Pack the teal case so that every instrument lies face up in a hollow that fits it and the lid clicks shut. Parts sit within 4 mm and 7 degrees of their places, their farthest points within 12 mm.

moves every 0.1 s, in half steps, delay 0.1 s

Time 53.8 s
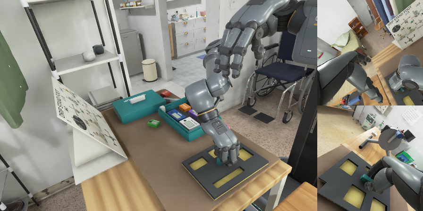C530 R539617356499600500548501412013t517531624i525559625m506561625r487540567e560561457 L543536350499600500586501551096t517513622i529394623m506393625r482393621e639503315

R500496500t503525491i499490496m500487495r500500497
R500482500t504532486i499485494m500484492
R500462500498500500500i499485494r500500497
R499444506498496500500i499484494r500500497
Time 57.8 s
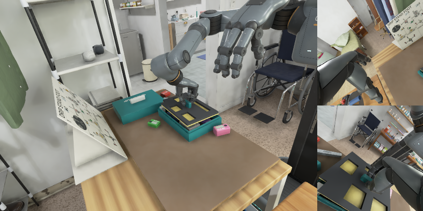C530 R519601424499600500587501549008t517534623i525559624m506558624r486543556e555532472 L542536350499600500586501551096t517513622i529394623m506393625r482393621e639503315

R500504498501498496500
R500504500501496496500
R500504498501496496500
R500506498503498496500
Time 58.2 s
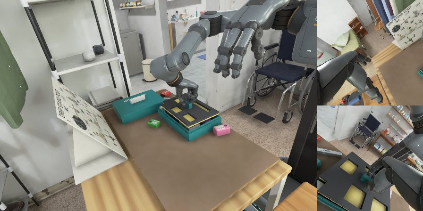C530 R519602423502600501586498551008t517534623i525559624m506558624r486543556e555533470 L542536350499600500586501551096t517513622i529394623m506393625r482393621e639503315

R500508500
R502510500
R502506500
hold
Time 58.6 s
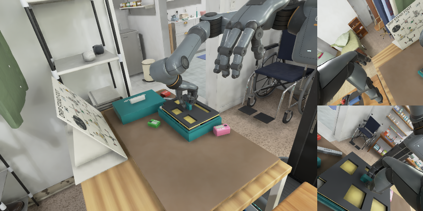C530 R519604423503600502585496552008t517534623i525559624m506558625r486543556e555535469 L542536350499600500586501551096t517513622i529394623m506393625r482393621e639503315

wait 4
Rt504528488i499484493
hold
hold
R500500500
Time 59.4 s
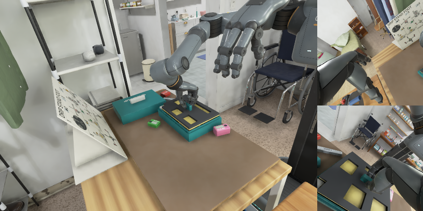C530 R519604423503600502586496552008t517534623i525559624m506558624r486543556e555535469 L542536350499600500586501551096t517513622i529394623m506393625r482393621e639503315

hold
R500502500500500498500
R500504500
R500508500
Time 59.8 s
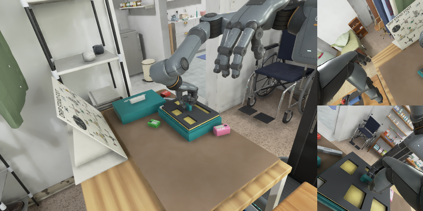C530 R519605423504600502586495552008t517534623i525559624m506558624r486543556e555535468 L542536350499600500586501551096t517513622i529394623m506393625r482393621e639503315

R500508500
R500508500
R500506500
R500504500
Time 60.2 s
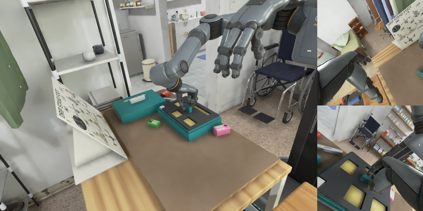C530 R519607423504600502586495552008t517534623i525559624m506558624r486543556e555536468 L542536350499600500586501551096t517513622i529394623m506393625r482393621e639503315

R500502500
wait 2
R502504500t502515495i499492497m500492496
Rt500499500i500499500m500499500
Ri500501500m500501500
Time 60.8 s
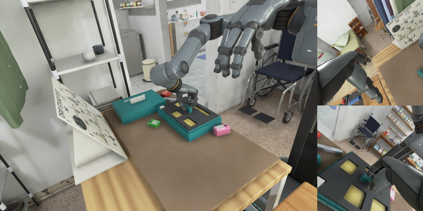C530 R519607423504600502585496552009t517534623i525559624m506558625r486543556e555536467 L543536350499600500586501551096t517513622i529394623m506393625r482393621e639503315

R500500500t500499500i500502500m500502500
R500486500t500499500i500502500m500502500
R502468498t500498500i500503500m500503500e499472504
R516456486498506502500t500492500i501508500m500509500r500498504e499458506
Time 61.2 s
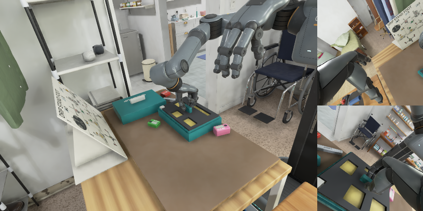C530 R519604423504600502585495552014t517531623i525562624m506561625r486543556e555534468 L542536350499600500586500551096t517513622i529394623m506393625r482393621e639503315

R535456469498512502500t500487500i501513500m500514500r500497506e499466506
R556472450500518502500t500484500i502517500m500517500r500498507e500480502
R571490434500524502500t500483500i502518500m500518500r500499506
R579500425500526502500t500482500i502518500m500518500r500500504
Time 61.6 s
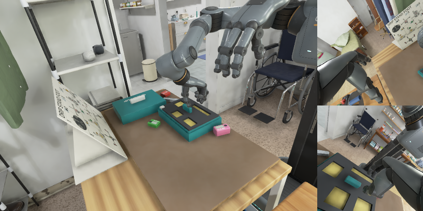C530 R528598415502600501591498542043t517517623i526577625m506577625r487540563e555529469 L543536350499600500586501551096t517513622i529394623m506393625r482393621e639503315

R581502426500526502500t500485500i501514500m500515500r500500503
R578504429498526502500t500490500i501509500e496500485
R568512438498522502500e498500486
R542534462498514500500
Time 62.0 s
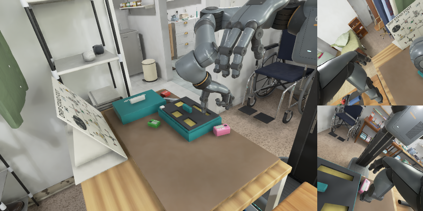C530 R545598399500600500597500524077t517500624i528593625m506594625r487540566e555529467 L543536350499600500586501551096t517513622i529394623m506393625r482393621e639503315

R516556486
R500554498
R498540500
R500520500
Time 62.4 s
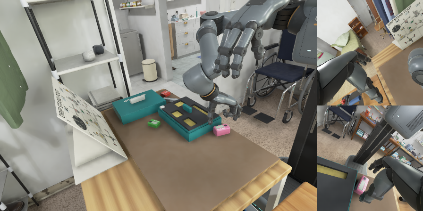C530 R548609396501600500598499520078t517499624i528594625m506594625r487540566e554533465 L542536350499600500586501551096t517513622i529394623m506393625r482393621e639503315

R502506500
hold
hold
hold
hold
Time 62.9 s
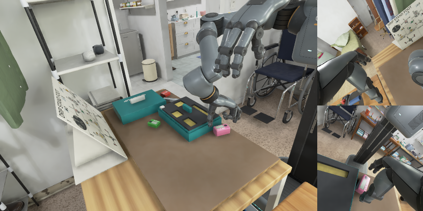C530 R548610396500600500598500520078t517499624i528594625m506594625r487540566e554535464 L543536350499600500586501551096t517513622i529394623m506393625r482393621e639503315

hold
R502508500t500503500i500497500m500498500
R502520500500500502500t500505500i500495500m500495500
R500528500t500505500
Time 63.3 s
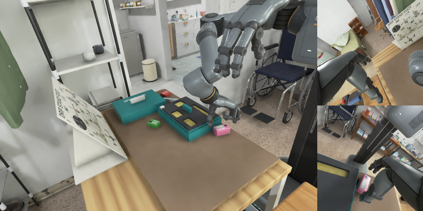C530 R549612396500600500598500520076t517501624i528593625m506593625r487540566e554535464 L543536350499600500586501551096t517513622i529394623m506393625r482393621e639503315

R500530498t500505500i500495500m500495500
R500526498t500505500i500495500m500495500
R500518500t500505500i500495500m500495500
R500510500t500504500i500495500m500495500
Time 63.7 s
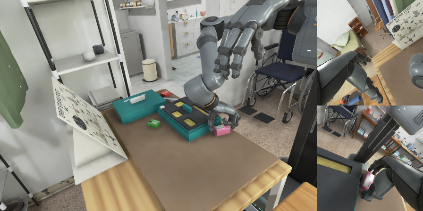C530 R548617395500600500598500520063t517507624i527586625m506587625r487540566e555538463 L542536350499600500586501551096t517513622i529394623m506393625r482393621e639503315

Rt500504500i500495500m500495500
Rt500504500i500495500m500495500
Rt500504500i500495500m500495500
Rt500502500i500499500m500499499
Rt501509500i500497500m500497499r500500498
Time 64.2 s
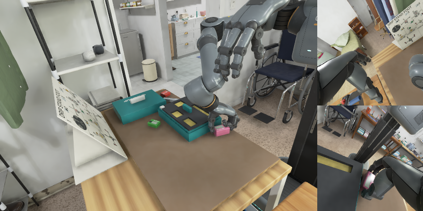C530 R548618395500600500598500521055t517509624i527581625m506581625r487540566e555539463 L543536350499600500586501551096t517513622i529394623m506393625r482393621e639503315

R500496500t501516499i500494500m500494499r500500497
R500482500t501517498i499493499m500493498
R502464500t501517498i499491499m500491498r500500497
R500448502r500500497
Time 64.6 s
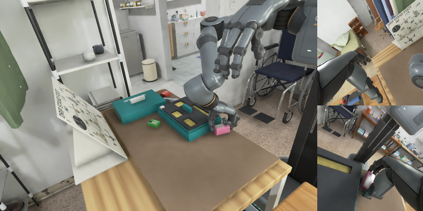C530 R548616395500600500598500520053t517512624i527581625m506581624r487540564e555538463 L542536350499600500586501551096t517513622i529394623m506393625r482393621e639503315

R498438502500504500500
R485440504502520500500r500500497
R470450508502534500500
R460470510500546500500
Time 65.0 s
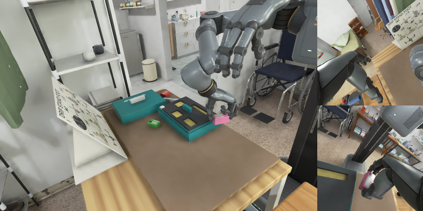C530 R546603396499600500599501511053t517512624i527581625m506581624r487540560e555533467 L543536350499600500586501551096t517513622i529394623m506393625r482393621e639503315

R456488511498554500500r500501498e503488533
R454498511498558500500e503488531
R452498511500558500500
R452500511500558500500r500501499
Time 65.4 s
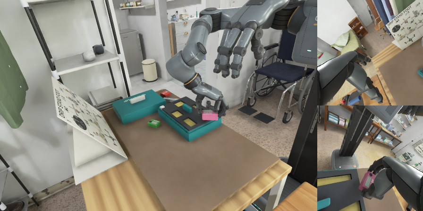C530 R536601398499600500595501470053t517512624i527581625m506581624r487541558e555530474 L542536350499600500586501551096t517513622i529394623m506393625r482393621e639503315

R452500511498558500500
R451500513498558500500
R453500513500556500500
R458500510500552500500e506490523
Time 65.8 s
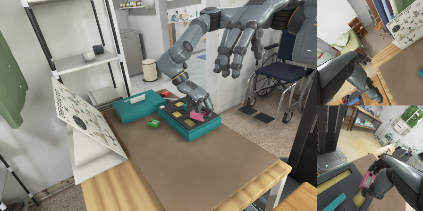C530 R524601401500600500570500428053t517512624i527581625m506581624r487542557e558530482 L542536350499600500586501551096t517513622i529394623m506393625r482393621e639503315

R464502509500544500500e507488519
R473506506500530502500
R485510504500518502500
R493508503
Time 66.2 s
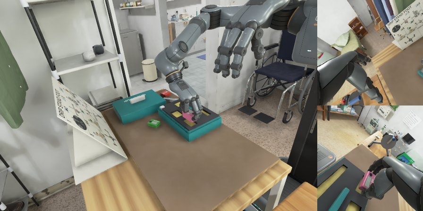C530 R518602402500600500550500413053t517512624i527581625m506581624r487542557e559528485 L543536350499600500586501551096t517513622i529394623m506393625r482393621e639503315

R500504502500502500500
hold
hold
R500498498
hold
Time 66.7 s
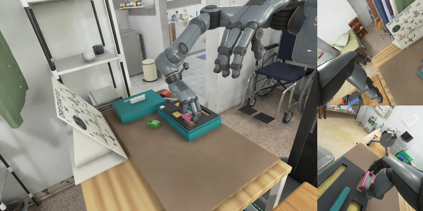C530 R518603403500600500549500413053t517512624i527581625m506581624r487542557e559528485 L543536350499600500586501551096t517513622i529394623m506393625r482393621e639503315

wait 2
R500504500
R502508500500500498500
R502512500
R500514500
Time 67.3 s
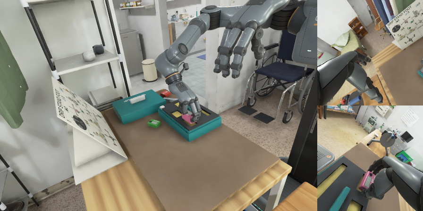C530 R518604402500600500549500413053t517512624i527581625m506581624r487542557e559529485 L543536350499600500586501551096t517513622i529394623m506393625r482393621e639503315

R500514500
R500512498
hold
hold
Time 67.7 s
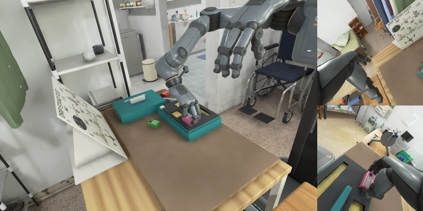C530 R518607402501600500549500413053t517512624i527581625m506581624r487542557e558531484 L542536350499600500586501551096t517513622i529394623m506393625r482393621e639503315

hold
R500500502t500508500i500496500m500496500
R500502502t500499500i500499500m500499500
Ri500501500m500501500
R500496500t500499500i500502500m500502500
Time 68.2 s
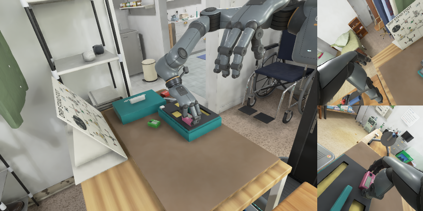C530 R518607403501600500549500413055t517510624i527581625m506582625r487542557e558531484 L542536350499600500586501551096t517513622i529394623m506393625r482393621e639503315

R500484500t500499500i500503500m500503500
R502474500t500498500i500503500m500503500
R502482500t500497500i500503500m500503500
Rt500498500r500499504
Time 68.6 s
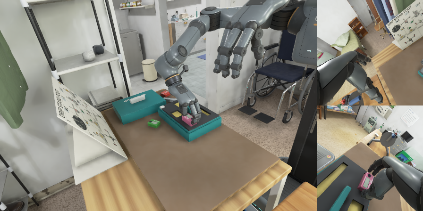C530 R518604403500600500549500413060t517508624i527585625m506585625r487542557e559529485 L542536350499600500586501551096t517513622i529394623m506393625r482393621e639503315

Rr500499505
Rr500499505
R500496502t500503500i500497500m500497500r500499507
R499486506500504500500t500508500i499492500m500491500r500499505
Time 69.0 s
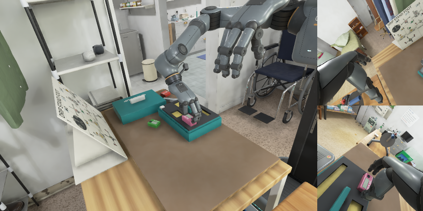C530 R518604403501600500549500413063t516507624i527586625m506586625r487541562e559529485 L542536350499600500586501551096t517513622i529394623m506393625r482393621e639503315

R498476516500508500500t500512500i499488500m500488500
R494476540500516500500t500511500i499488500m500488500e517472535
R490482563500524500500t500510500i499489500m500489500
R486488579500530500500t500508500i499494500m500495500
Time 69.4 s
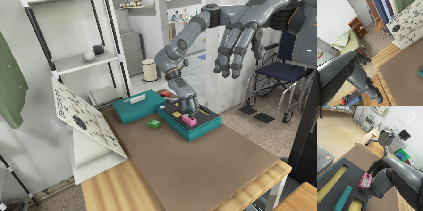C530 R517600407501600500543500410041t516517624i526575625m506575625r487540567e560526489 L542536350499600500586501551096t517513622i529394623m506393625r482393621e639503315

R485494585500532500500t500503500i500496500m500496500
R484498587500534500500t500503500i500499500
R484500587500536500500t501503499i500497499m500497499
R484500587500536500500t500502500i500500499m500499500
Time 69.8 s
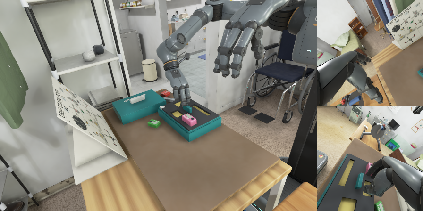C530 R513598427500600500517500401028t517524624i525568625m506568625r487540567e571520506 L542536350499600500586501551096t517513622i529394623m506393625r482393621e639503315

R484500587500534500500i500501500m500501500
R482500586500534500500m500501500
R482500586500534500500i500500501
R485504585500534500500
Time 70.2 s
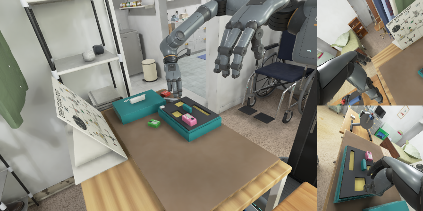C530 R510598444500600500494500400027t517525624i525569625m506568624r487540567e578517512 L543536350499600500586501551096t517513622i529394623m506393625r482393621e639503315

R485510581500532502500
R486522577500530502500
R487532569500528500500
R490546551500522500500
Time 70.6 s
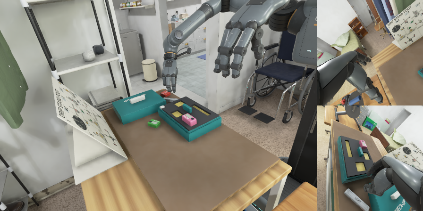C530 R506600462499600499470499405026t517525624i525568625m506568624r487540567e585515517 L543536350499600500586501551096t517513622i529394623m506393625r482393621e639503315

R490554535502514500500
R495548517
R499534506500502500500
R502518500
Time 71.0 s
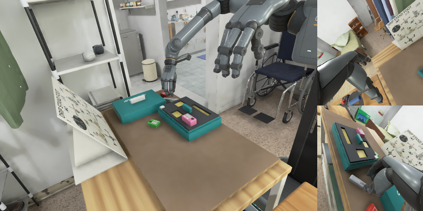C530 R505611470499600500459500409026t517525624i525568625m506568624r487540567e584517517 L542536350499600500586501551096t517513622i529394623m506393625r482393621e639503315

hold
hold
hold
hold
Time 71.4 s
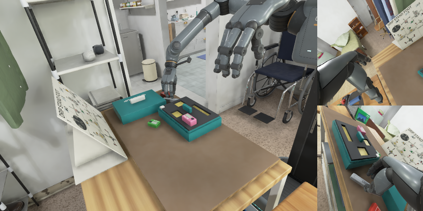C530 R505613470499600500458499409026t517525624i525568625m506568624r487540567e583518517 L543536350499600500586501551096t517513622i529394623m506393625r482393621e639503315

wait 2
R498514500502500500500
R498530502
R500534502502500500500
R500530502e489506492
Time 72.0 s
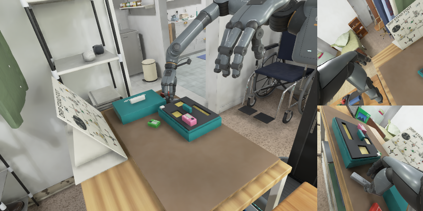C530 R504616471499600500459500409026t517525624i525568625m506568624r487540567e582519516 L543536350499600500586501551096t517513622i529394623m506393625r482393621e639503315

R500518500e491502493
hold
hold
hold
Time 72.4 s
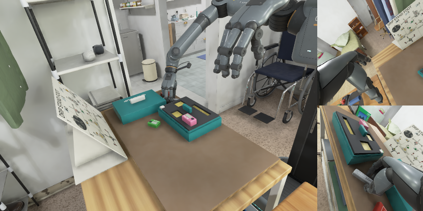C530 R504620471499600501459501409026t517525624i525568625m506568624r487540567e580520515 L542536350499600500586501551096t517513622i529394623m506393625r482393621e639503315

Rt500504500i500496500m500498501
Rt500506500i499494500m500496501
Rt500506500i499493500m500495500
Rt500505500i499493500m500494500
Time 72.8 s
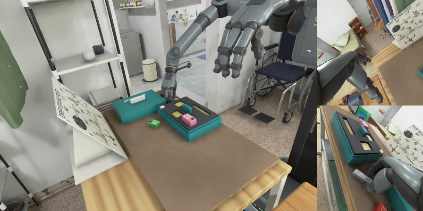C530 R504620471499600501459501409017t517530624i525563625m506565625r487540567e580520515 L542536350499600500586501551096t517513622i529394623m506393625r482393621e639503315

Rt500500499i500497500m500494500
Rm500494500
Rt501506498i500495498m500498498
Rt501514497i499493498m500498498r500500498
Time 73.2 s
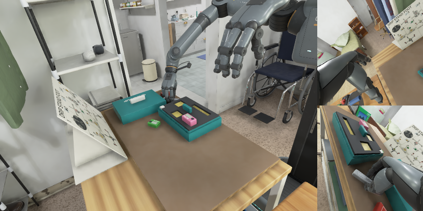C530 R504620471499600501459501409015t517528623i525560625m506560625r487540567e580520515 L543536350499600500586501551096t517513622i529394623m506393625r482393621e639503315

Rt502520495i499491497m500496497r500500497
Ri499491497m500494497
Ri499490497m500493497r500500497
Rr500500497
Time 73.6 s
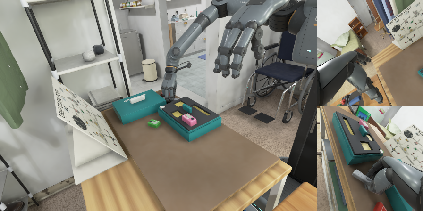C530 R504620471499600501459501409013t516532623i525560625m506561625r487540564e580520515 L543536350499600500586501551096t517513622i529394623m506393625r482393621e639503315

R500496500
R500484500r500500497
R500468500
R502452500
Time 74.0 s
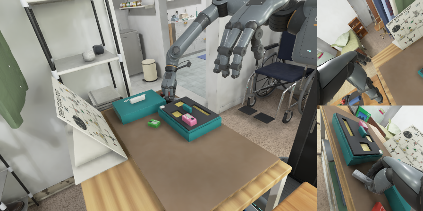C530 R504617471499600501459501409013t516532623i525561626m506561625r487540560e582519516 L542536350499600500586501551096t517513622i529394623m506393625r482393621e639503315

R503440496i499489496r500501498
R508436487500504502500
R516442474498510502500
R529458454498518500500r500501498
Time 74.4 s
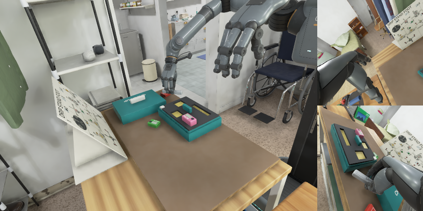C530 R506604468498600500455500411013t516531624i525560625m506561625r487541558e588513519 L542536350499600500586501551096t517513622i529394623m506393625r482393621e639503315

R540474437498524500500
R541488434498526502500
R538496437495524503500
R536498441495522503500
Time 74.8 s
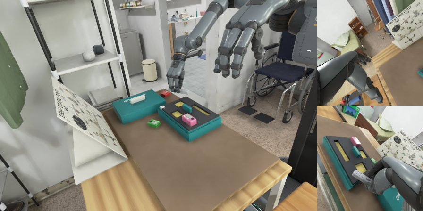C530 R513601456497600500442498419013t516531624i525560625m506561625r487542556e592511521 L543536350499600500586501551096t517513622i529394623m506393625r482393621e639503315

R535500443496522501500
R536500441496522501500
R538500441498522502500
R541500432497526504500
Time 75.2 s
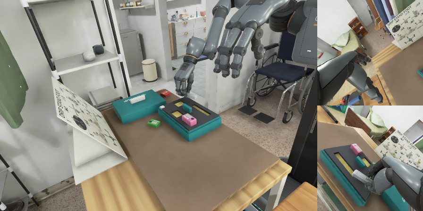C530 R521601443496600498429496429013t516531624i525560625m506561625r487542556e593511521 L542536350499600500586501551096t517513622i529394623m506393625r482393621e639503315

R547502420495530503500
R544504424495530503500
R539506435497526504500
R525514457497516504500
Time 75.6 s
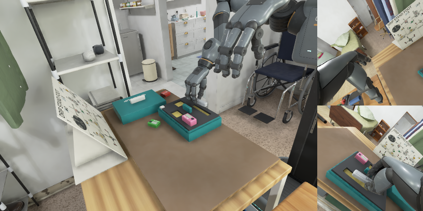C530 R531602428493600497416493446013t516531624i525560625m506561625r487542556e587516519 L543536350499600500586501551096t517513622i529394623m506393625r482393621e639503315

R514520478498508502500
R505516495
hold
hold
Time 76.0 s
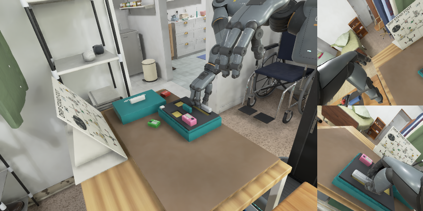C530 R533605423492600497413491451013t516531624i525560625m506561625r487542556e581521516 L542536350499600500586501551096t517513622i529394623m506393625r482393621e639503315

hold
hold
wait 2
R498502500500502500500t504517495r500501500
R496502499500504498500
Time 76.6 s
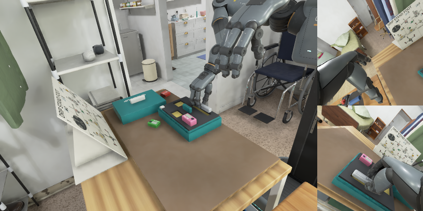C530 R533605423492600497413491452013t516531624i525560625m506561625r487542556e581521516 L543536350499600500586501551096t517513622i529394623m506393625r482393621e639503315

R498504500500504498500
R498506498500504498500
R500512498e491504493
R500514500e493500495
